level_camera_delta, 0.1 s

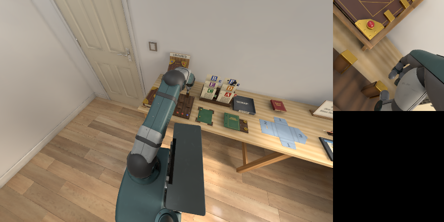R 199 681 761, 8 100 -3, 32 0 95, 15, tips 17 25 106, 17 67 107, 6 43 74. Base. Head -82 52. Camera 774, 0 79 62, 100 0 0

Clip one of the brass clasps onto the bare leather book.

R501507501500500500499t500500500i500501500m500500500 B500500500 E501500
